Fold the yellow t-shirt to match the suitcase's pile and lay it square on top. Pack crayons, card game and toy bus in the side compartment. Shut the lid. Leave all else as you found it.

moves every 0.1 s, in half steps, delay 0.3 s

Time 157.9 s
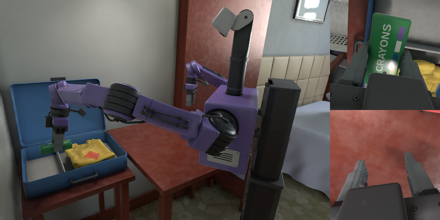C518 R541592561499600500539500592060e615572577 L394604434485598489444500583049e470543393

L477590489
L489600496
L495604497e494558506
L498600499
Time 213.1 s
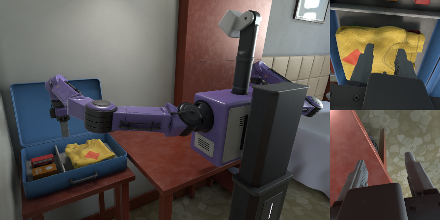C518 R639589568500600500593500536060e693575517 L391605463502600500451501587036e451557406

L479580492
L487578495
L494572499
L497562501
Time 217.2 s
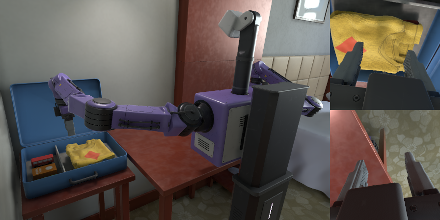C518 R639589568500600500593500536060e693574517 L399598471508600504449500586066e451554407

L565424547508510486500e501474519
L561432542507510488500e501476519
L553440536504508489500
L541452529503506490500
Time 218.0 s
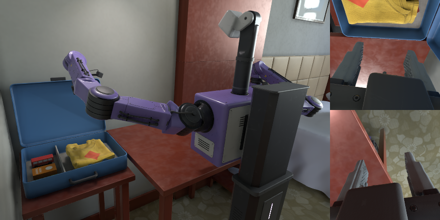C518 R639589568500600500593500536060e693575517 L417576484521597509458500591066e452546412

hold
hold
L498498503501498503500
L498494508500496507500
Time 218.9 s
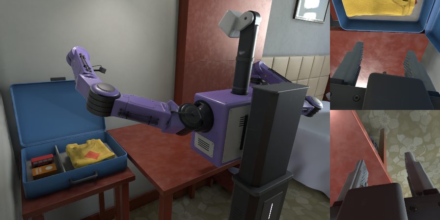C518 R639589568500600500593500536060e693575517 L418573486517598511457497590066e452545412

L490472529504488530500
L491468532504486533500
L491468532506486534500
L491466532506486534500
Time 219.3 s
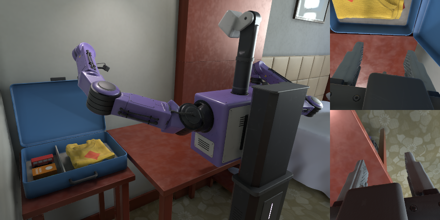C518 R639589568500600500593500536060e693575517 L417569490502599513452490587066e452543413

L491466532506486534500
L491466532504486533500
L489466531503486534500e502488513
L492464530503486534500
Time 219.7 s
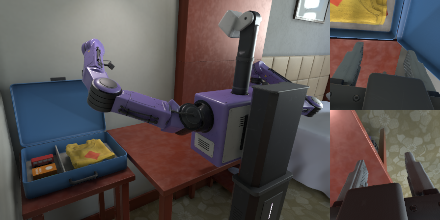C518 R639589568500600500593500536060e693575517 L416564495483597515449478583066e453540414

L490464529505486535500
L492464530506486534500
L492464530506486534500
L492464530504486533500
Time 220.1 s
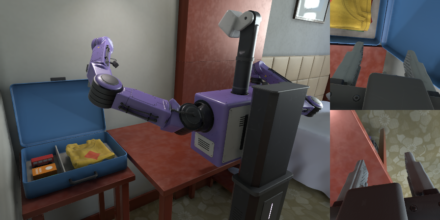C518 R639589568500600500593500536060e693574517 L414558500464592515447467578066e453538416

L492464530504486533500
L492464530504486533500
L492464530504486533500
L493464528504486533500
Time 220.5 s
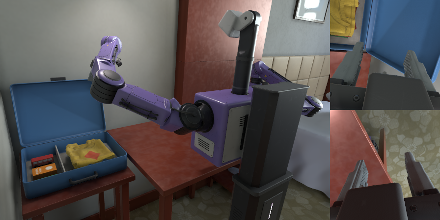C518 R639589568500600500593500536060e693574517 L413553505447584514448456573066e454534419

L493468524504488530500
L495472520504490525500
L494476518504492521500
L496480514503494518500
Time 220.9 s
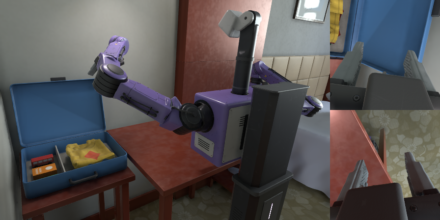C518 R639589568500600500593500536060e693574517 L411547510433573511452446568066e456530423

L497484512501494514500e503498515
Le501500510
L500494504500498504500
hold
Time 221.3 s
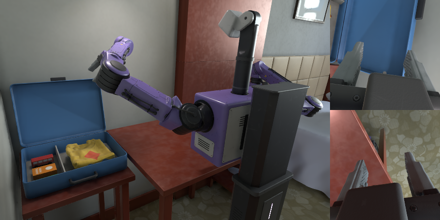C518 R639589568500600500593500536060e693575517 L411544512425565509455439566066e457528426

hold
hold
L491504508498500499494
L481506521497500498500
L466512535492498498494
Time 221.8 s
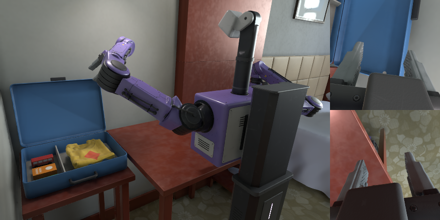C518 R639589568500600500593500536060e693575517 L411543513423564508456439565066e457528427

L457514547490498497500
L450516554488498497496
L449516556488498497500e512504583
L448516558488498497500e515510590
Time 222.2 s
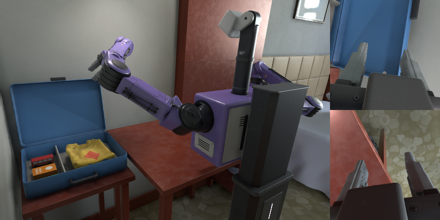C518 R639589567500600500593500536060e693575517 L407544516424565506454441567054e458528433

L449516556489498498500e517516591
L455514550490498497500
L465510540
L479506525496500500500
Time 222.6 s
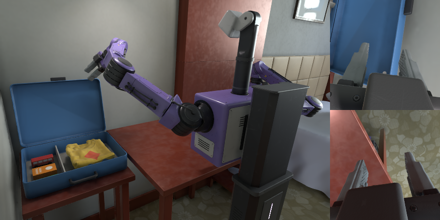C518 R639589568500600500593500536060e693575517 L399547525426567500452447570050e460528447

hold
hold
hold
hold
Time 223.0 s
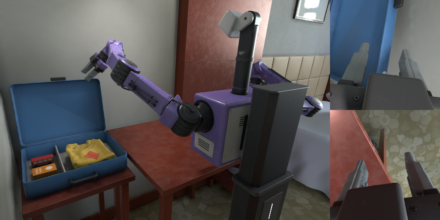C518 R639589568500600500593500536060e693575517 L394548531427568497451450571050e463530456

L498506503
L494512506498500499500
L491522508497500498500
L490530510495500497500
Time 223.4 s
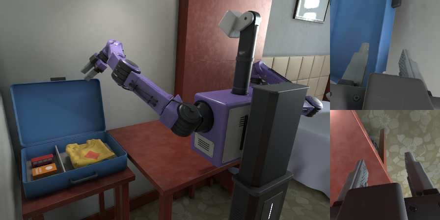C518 R639589568500600500593500536060e693575517 L394548531426567497451450572050e463530456

L489534512494500499500
L489536512494500499500
L487536511494500499500
L489534512495498497500
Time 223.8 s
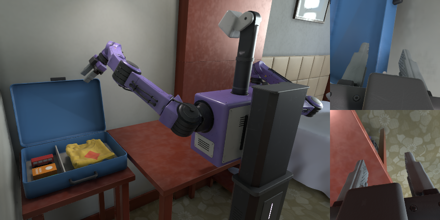C518 R639589568500600500593500536060e693575517 L392553533427568495451452573050e463532459

L490530510
L492522507497500498500
L498512499499502497500
L504502489502502497500
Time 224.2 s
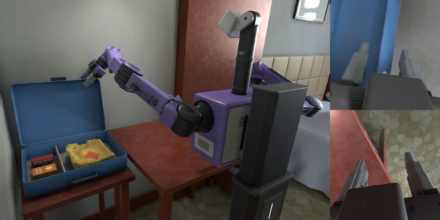C518 R639589568500600500593500536060e693575517 L390558534428569492449455574050e464535463

L510494478505504496500
L514490471507504495500e473490443
L517490463508506493500
L519488460511506493500
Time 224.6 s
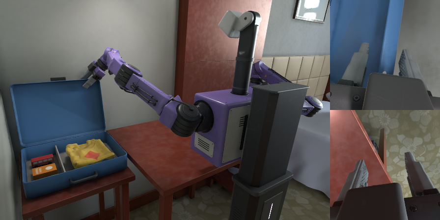C518 R639589568500600500593500536060e693575517 L390559534429570493450456574050e463535461

L521490456512506491500
L523490453510506490500
L524492451510506490500
L523494449510508490500
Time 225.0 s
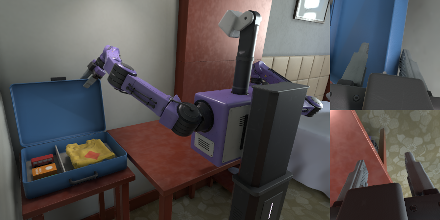C518 R639589568500600500593500536060e693574517 L393558528431572500451453574050e458533450

L523498449511508488500
L523500449513508489500
L523500449511506488500
L524502451510506490500e487526430
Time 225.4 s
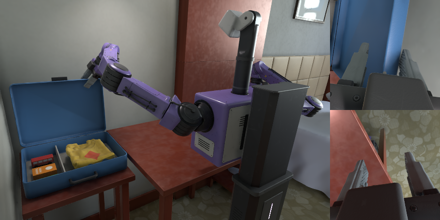C518 R639589568500600500593500536060e693574517 L397556520435575507452451573050e455533437

L524504451510508490500
L524506451512508491500
L522506450513508489500
L522508450515508490500
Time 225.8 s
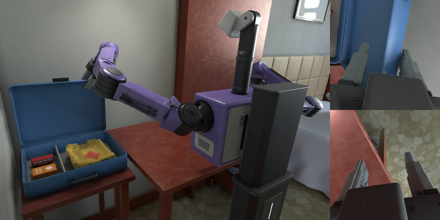C518 R639589568500600500593500536060e693575517 L401556513439578515452449571050e453536426

L524508451514508492500
L523510453514508492500
L524512451514510492500
L525516450515510490500
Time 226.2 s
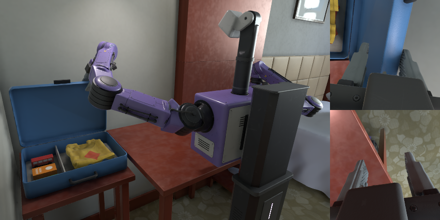C518 R639589568500600500593500536060e693575517 L405557505444579524453445569050e452542414

L526520448515510490500
L526522448515510490500
L526524448514512492500
L526526448516512493500
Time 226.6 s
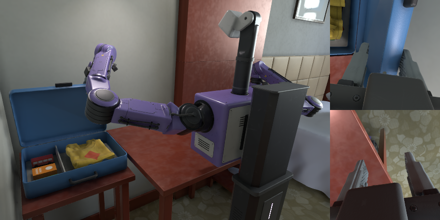C518 R639589568500600500593500536060e693575517 L409559497449579534454442567050e453551404

L526530448516512493500
L525530450516512493500
L524532451516512493500
L524534451516512493500
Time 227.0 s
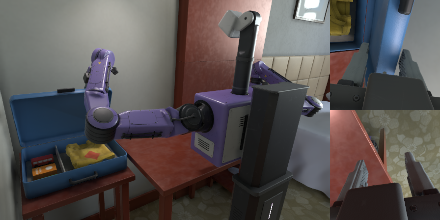C518 R639589568500600500593500536060e693575517 L413563489454578544456438565050e455563394

L522536455516510493500
L521534456513510494500
L518532462512510495500
L514528469509508496500
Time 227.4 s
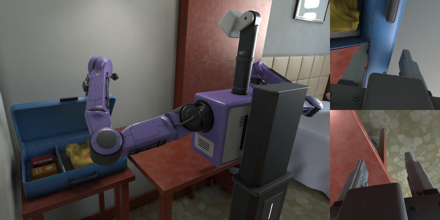C518 R639589568500600500593500536060e693575517 L417569481460575553458433562050e461577387

L509520480506506497500
hold
hold
hold
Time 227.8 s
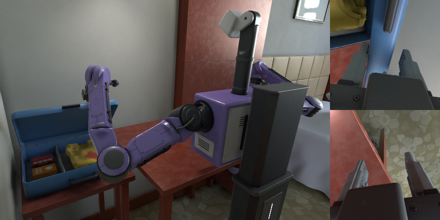C518 R639589567500600500593500536060e693575517 L420573476465572560459431560050e466587384

hold
L502506492503502499500
L506514485505504499500
L511524477508508498500
L513532470511510497500
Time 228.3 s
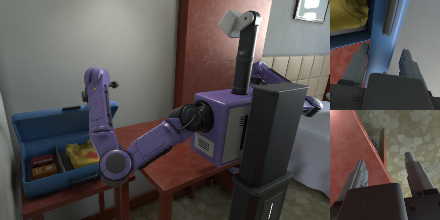C518 R639589568500600500593500536060e693575517 L420574475466572560459431560050e467588384

L515540467514512496500
L517544463516512496500
L518548464518514497500e569564485
L517550466518514497500e575554479
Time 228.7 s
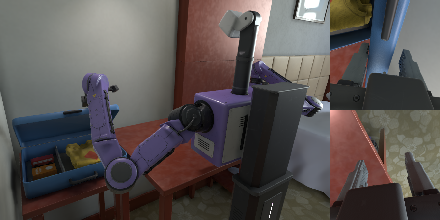C518 R639589568500600500593500536060e693575517 L422578471470569566461428557050e473596382

L518552469516512500500e578542473
L520552470515508502500e580534474
L519552472513504505500e581530475
L518552473512500507500e584520470
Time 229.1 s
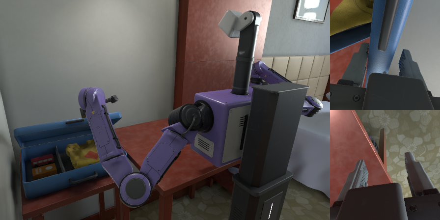C518 R639589568500600500593500536060e693574517 L425586465476562574464423553050e484606379

L517554475512500507500e588472440
L516554477511500509500e590406404
L515552479511500509500e579340388
L515548479511498509500e562302402
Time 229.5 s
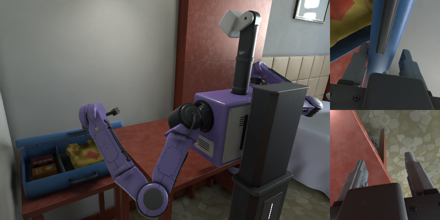C518 R639589568500600500593500536060e693575517 L428595461475556579468418547050e498609374

L514546480511498509500e544300428
L512546479511496509500e525326461
L508546479511496509500e511366481
L507546481509496508500e506408494
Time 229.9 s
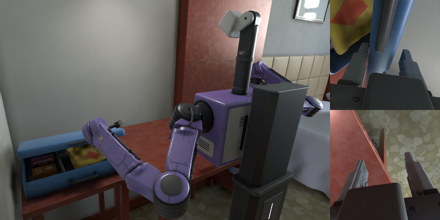C518 R639589567500600500593500536060e693575517 L430603458473549583471414542050e509582358

L504544481507496508500e500444500
L505540484507496508500e502472501
L504536489508498507500e503490499
L506532490506498506500e502502501
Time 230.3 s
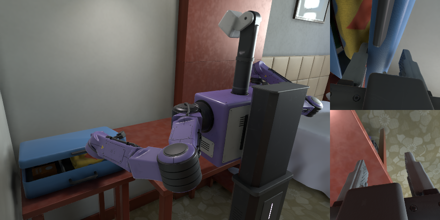C518 R639589568500600500593500536060e693575517 L432610455470543585474411537050e510564356

L504528493506500506500e500504500
L506522494e503508499
L503518495503500502500e499510502
L504512498503500502500e502508501
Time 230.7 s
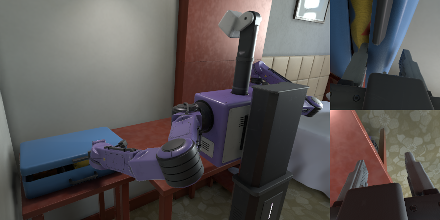C518 R639589568500600500593500536060e693575517 L433615454467539586477408533050e511564356

hold
hold
hold
hold
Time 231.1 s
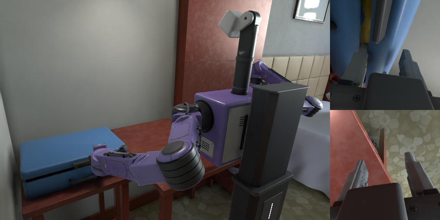C518 R639589567500600500593500536060e693575517 L433618453466537587479407531049e511565356

L501500498
L503500495e496486502
L507498492e496472502
L509498489e496462502
L511496485e499454502
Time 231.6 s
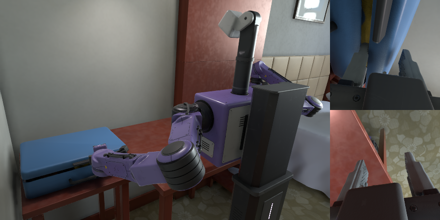C518 R639589568500600500593500536060e693575517 L433618453466536587479407531049e511565356

L513496482e497452505
L513496482e500452504
L511496481e499452506
L509498484e496456507
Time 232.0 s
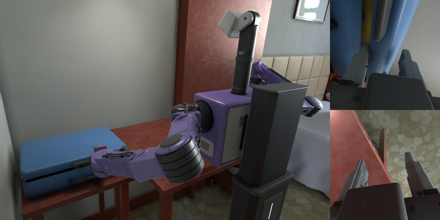C518 R639589568500600500593500536060e693575517 L434617452466536587480407530049e510559356

L509498484e499460506
L505496491498502496500e494466506
L502494492496504495500
L501490491495506493500
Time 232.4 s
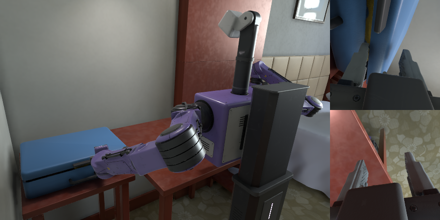C518 R639589567500600500593500536060e692575517 L436617449466536587479407531050e510553357

L501488487494508490500
L502486485493510489500
L502486485492512486500
L501484482492512486500
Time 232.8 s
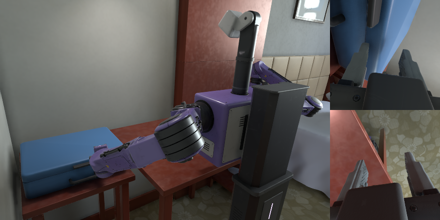C518 R639589568500600500593500536060e692575517 L436616448470539587477409533050e509547358

L501484482492512486500
L501484482492512486500
L501484482493512489500
L502484485493512489500
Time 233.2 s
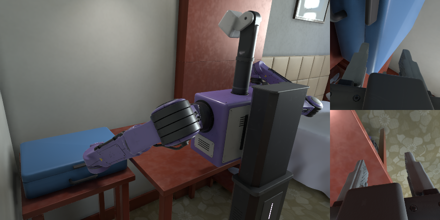C518 R639589568500600500593500536060e693575517 L436613445478545586472412539050e506539361

L502484485493510489500
L503486488494508490500
L502490489496508491500
L501494494
